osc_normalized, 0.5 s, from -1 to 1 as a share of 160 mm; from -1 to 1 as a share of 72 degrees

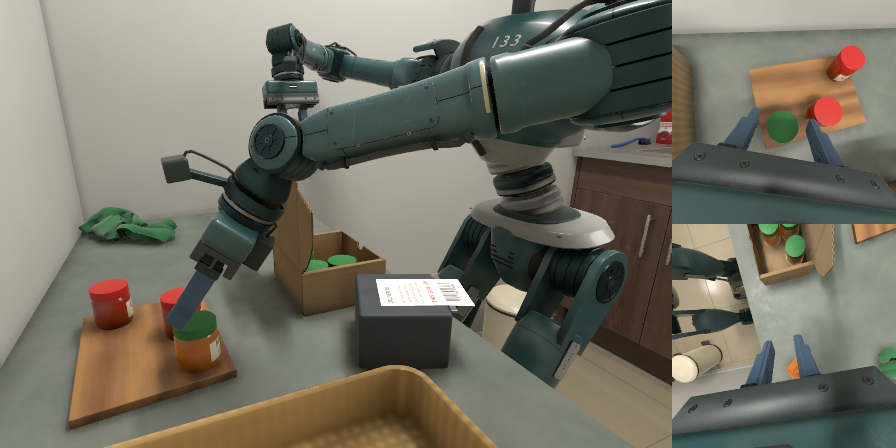R 395 -231 237, 0 26 -97, 100 -1 -1, 28. L 654 154 97, 54 -20 -82, -35 -94 0, 65. Base. Camera 663 604 313, -38 -88 -29, -92 40 -1

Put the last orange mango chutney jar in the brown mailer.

[0.000, 0.000, 0.000, 0.000, 0.000, 0.000, 0.49, -0.006, -0.009, -0.250, 0.000, 0.000, 0.000, -0.18, 0.000, 0.000, 0.000]
